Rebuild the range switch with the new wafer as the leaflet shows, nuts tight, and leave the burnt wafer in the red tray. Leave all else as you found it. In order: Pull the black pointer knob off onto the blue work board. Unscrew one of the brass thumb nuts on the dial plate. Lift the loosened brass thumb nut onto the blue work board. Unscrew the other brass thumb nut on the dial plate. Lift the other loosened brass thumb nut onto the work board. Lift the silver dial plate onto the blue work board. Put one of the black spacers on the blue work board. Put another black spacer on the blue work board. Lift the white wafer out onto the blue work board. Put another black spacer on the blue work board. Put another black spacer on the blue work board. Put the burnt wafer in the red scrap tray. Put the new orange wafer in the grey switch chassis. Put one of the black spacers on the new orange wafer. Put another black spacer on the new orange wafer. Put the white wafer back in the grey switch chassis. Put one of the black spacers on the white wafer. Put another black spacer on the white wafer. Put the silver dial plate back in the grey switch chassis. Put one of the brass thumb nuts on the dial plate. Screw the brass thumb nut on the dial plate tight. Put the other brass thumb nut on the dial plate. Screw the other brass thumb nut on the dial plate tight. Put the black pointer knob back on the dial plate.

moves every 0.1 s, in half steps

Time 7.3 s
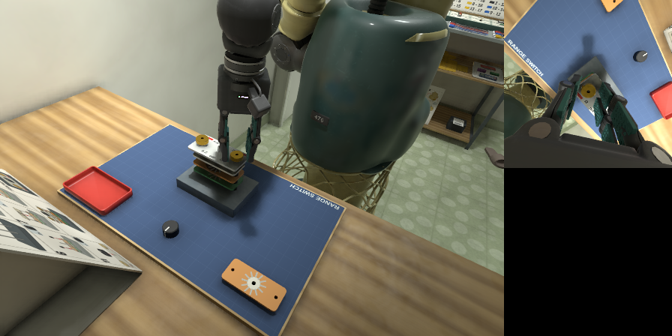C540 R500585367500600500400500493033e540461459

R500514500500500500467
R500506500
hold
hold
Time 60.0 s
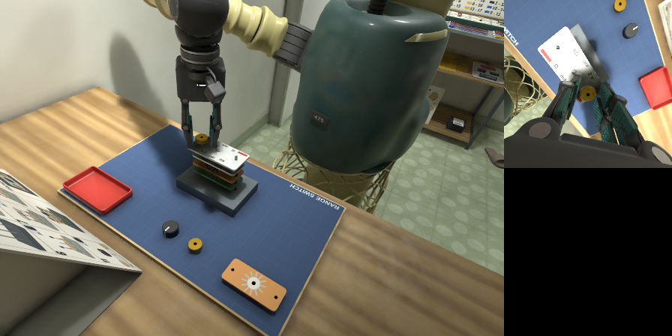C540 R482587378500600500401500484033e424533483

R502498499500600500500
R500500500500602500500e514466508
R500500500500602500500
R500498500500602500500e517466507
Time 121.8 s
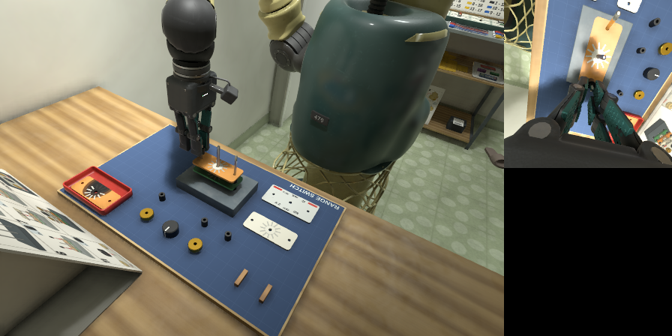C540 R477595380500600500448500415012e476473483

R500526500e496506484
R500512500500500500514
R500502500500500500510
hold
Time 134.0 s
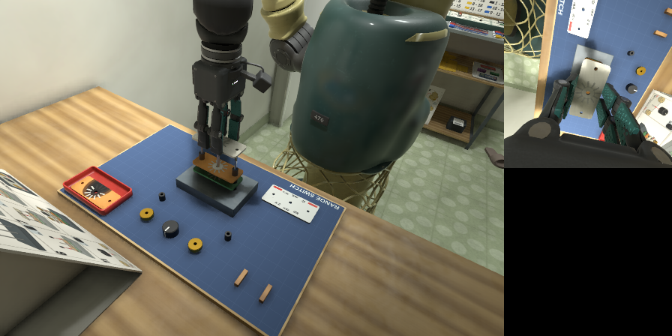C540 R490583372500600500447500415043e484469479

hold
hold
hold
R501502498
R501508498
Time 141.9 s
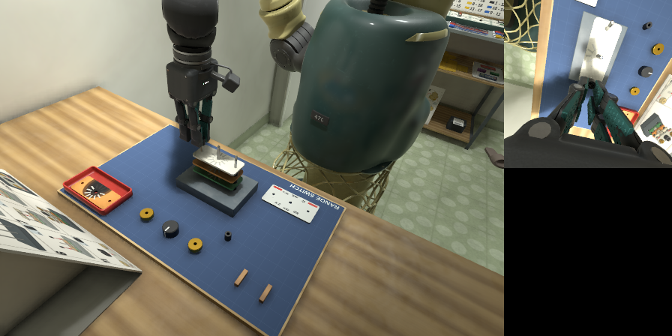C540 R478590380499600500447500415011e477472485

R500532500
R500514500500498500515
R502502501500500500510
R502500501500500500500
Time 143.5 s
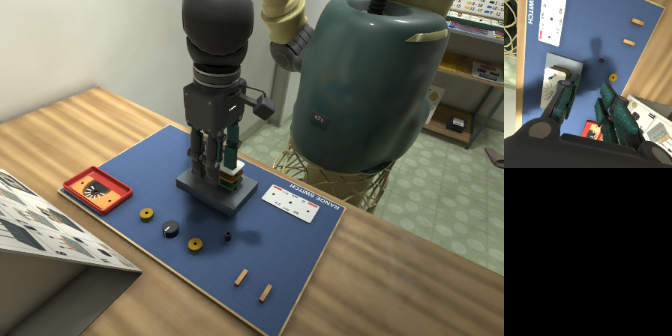C540 R491585349499600501448500415037e485475460

R525578443e509534421
R515590463e503534434
R508588481e496530449
R504574493e496524463
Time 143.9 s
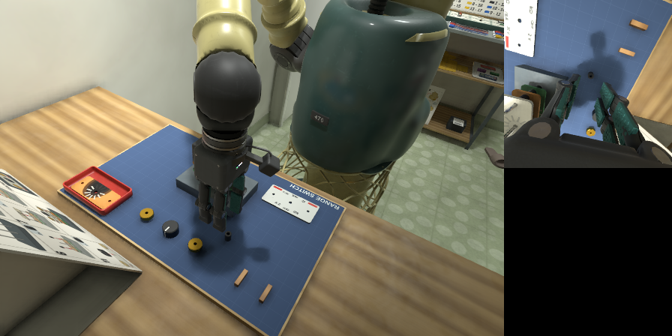C540 R494603342499600501448500415037e486482445

R501542498
R500514500
hold
hold
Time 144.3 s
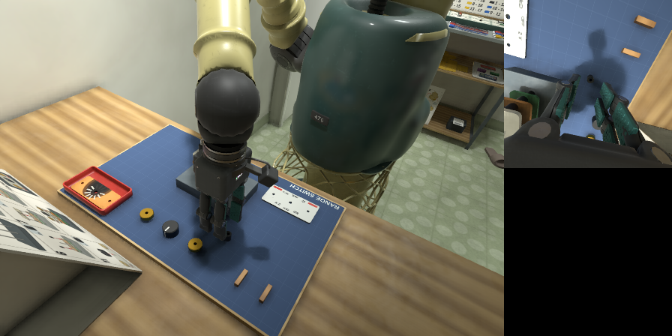C540 R495606342499600500448500415037e486484443

R498520501500500500484
R498540501
R500538500
R500522500
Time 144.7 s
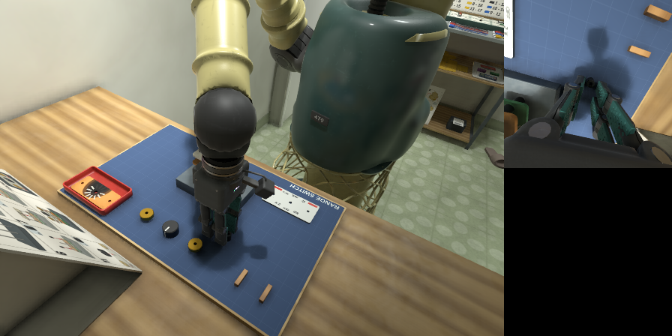C540 R494613342499600500448500415021e486486440

R501508502
hold
hold
R500500500500500500478
hold
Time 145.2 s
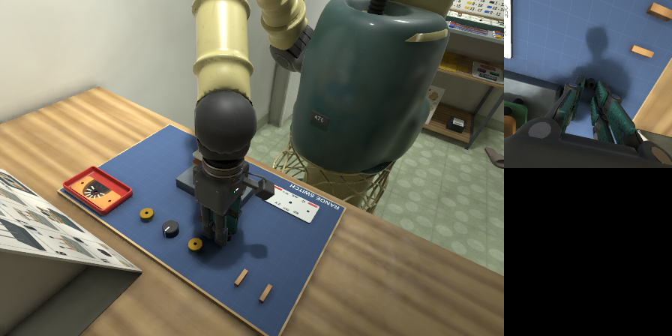C540 R494614342499600500448500415021e486486440

hold
hold
R500496500e493502502
R500476500e495496511
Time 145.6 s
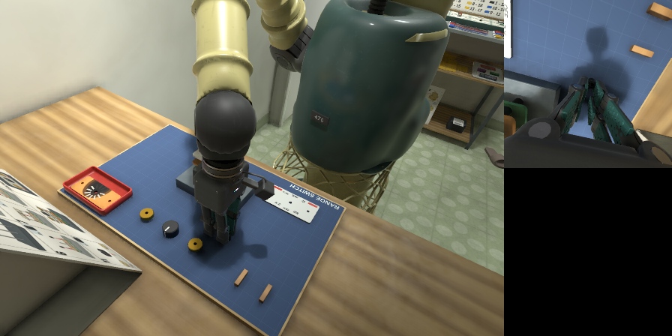C540 R494614342499600500448500415012e485486440

R502452501e502486521
R503422505e504474535
R502404509e507468546
R500402521e507464554
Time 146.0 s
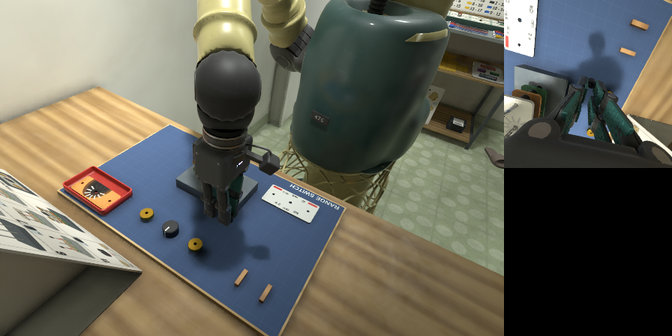C540 R494598343499600500448499415012e486481447

R500406535e506464562
R502420557e503462574
R502442576e500464584
R505470589e498468583
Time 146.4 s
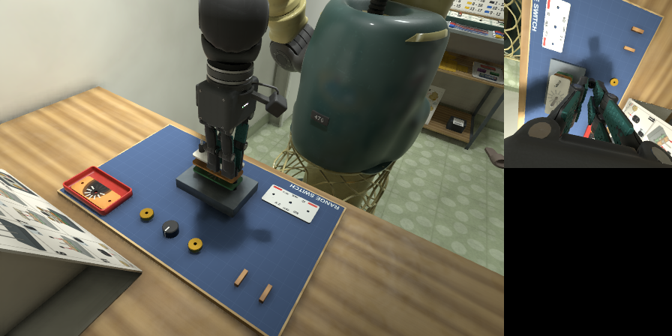C540 R495582352499600499448499415012e487472464

R504494591e496476578
R501514565e495488546
R500526535e495498517
R500522513
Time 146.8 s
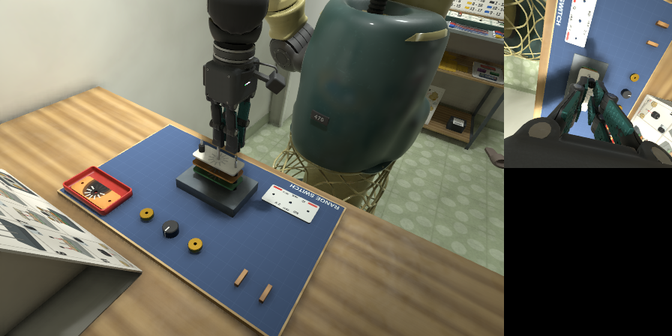C540 R495583369499600500448499415012e486469476

hold
hold
hold
R501502498
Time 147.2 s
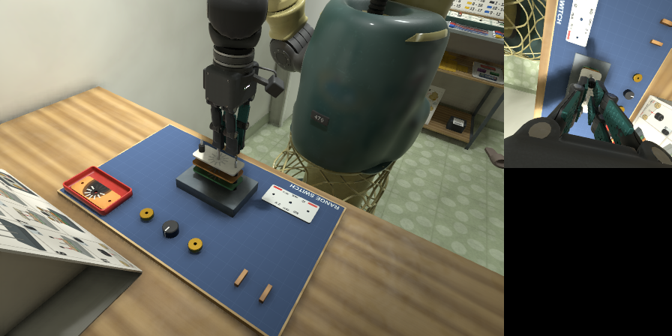C540 R495583370499600500448500415012e486469475

R501506498
R500510500
R500512500
R502512501
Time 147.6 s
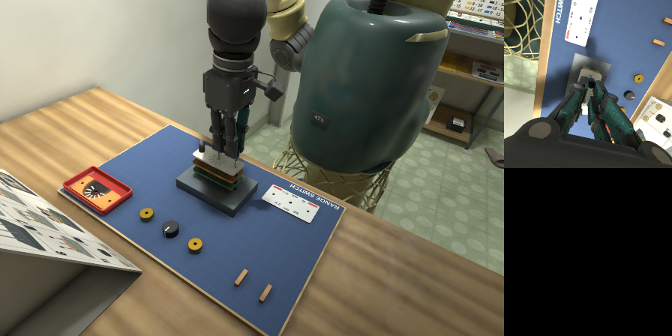C540 R495585369500600500448500415012e486469474

R502512501
hold
hold
hold
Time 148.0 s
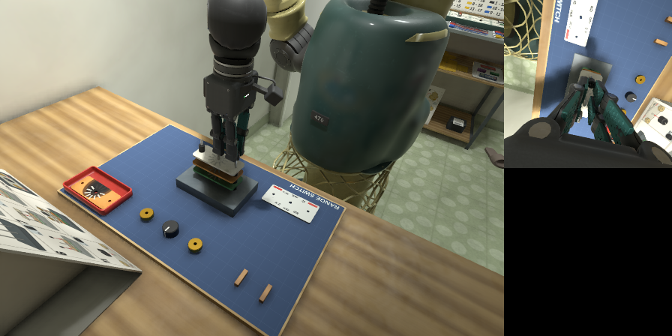C540 R495587370499600500448500415012e486470474

R500520500
R500538500e493510481
R500532500e492510485
R498530499502500501514
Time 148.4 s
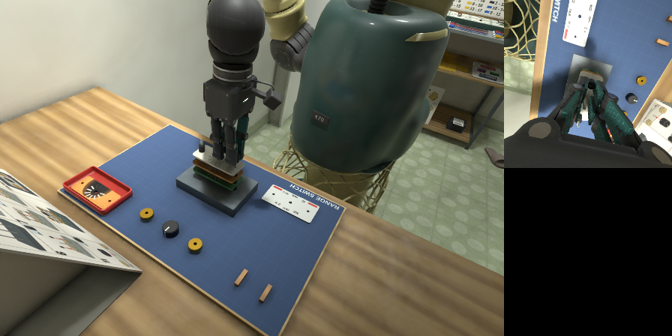C540 R495590370500600499448499415012e485471472

R500516500504500501510
hold
hold
R498494499
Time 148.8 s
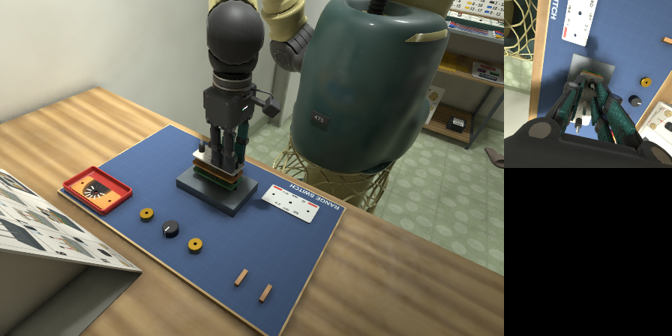C540 R495593370500600501447500415022e485471471

R500468500
R504442499
R517444499e512486522
R535458496e518488510
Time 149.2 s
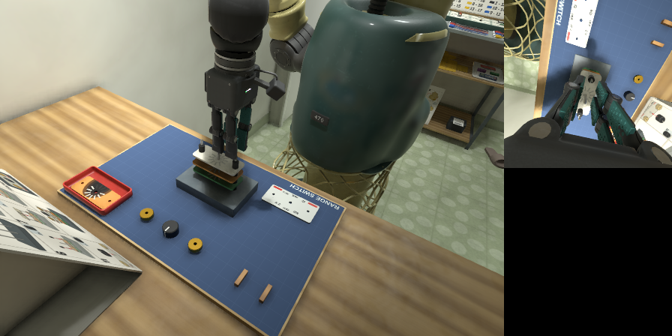C540 R496585369500600500447500415022e487469475

R564478490e533488493
R587492488500500500540e546486480
R598504487500500500540e550488471
R594516486500500500540e548492464
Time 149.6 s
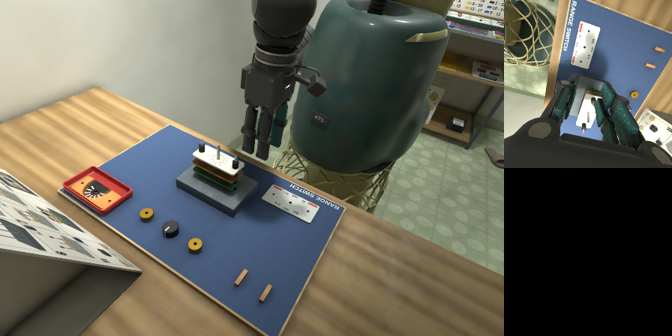C540 R514581367499600500448500415051e497466471

R581542489500500500519e542500456
R567564491e534506450
R548582493e523514442
R530588497e515518442
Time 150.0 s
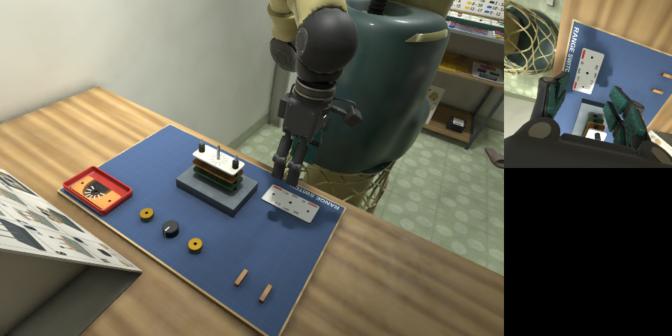C540 R529594365499600501447500415069e505467460

R515584498e509520448
R506568500
R502538501
hold
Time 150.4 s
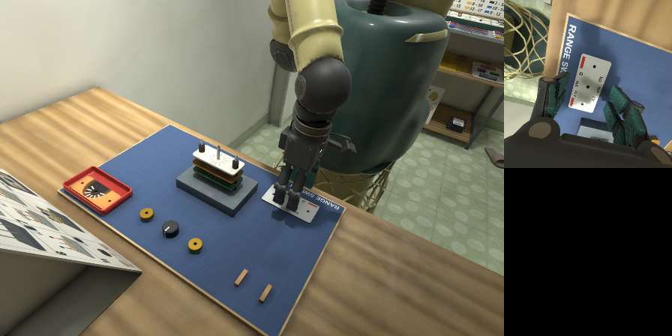C540 R531608364499600501448500415069e507470451

hold
hold
R498522499500500500496
R498542499
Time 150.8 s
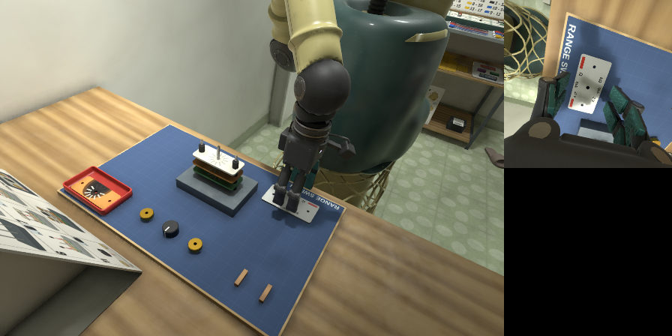C540 R531608364499600500448500415069e507471450

R500538500
R500520500
R499508502
hold
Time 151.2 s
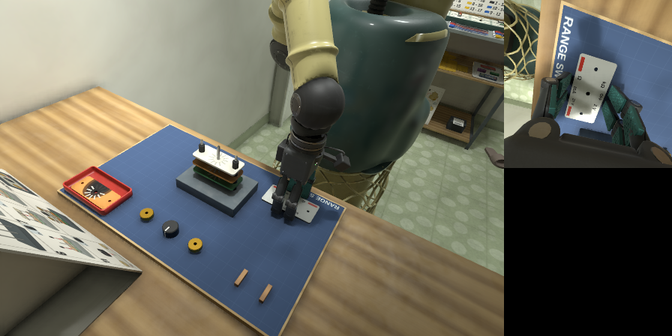C540 R531615364499600500448500415065e508472446

hold
R500500500500500500490
R500500500500500500490e490504499
R500502500500500500460e490502499
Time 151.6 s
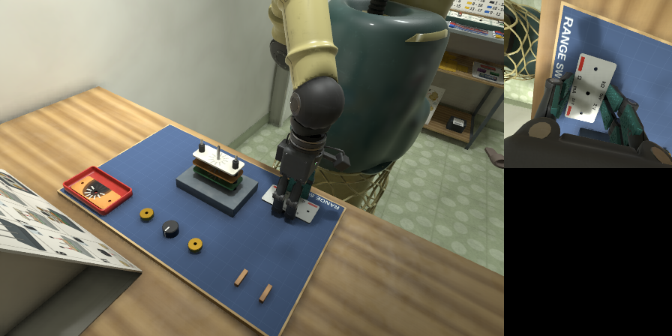C540 R531615365500600500447500415056e507472447

R500504500500500500460e499502498
R500504500500500500490e501502498
R500504500500500500490e501502498
R500500500500500500490
